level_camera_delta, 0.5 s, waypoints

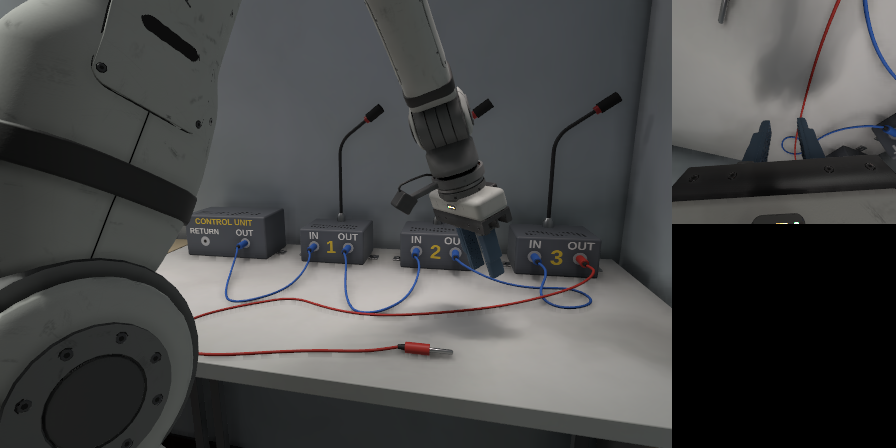R 214 193 571, 35 93 12, -33 1 94, 32. Camera 288, -1 22 98, 100 3 0

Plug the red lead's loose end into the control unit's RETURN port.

R366520423499562503500
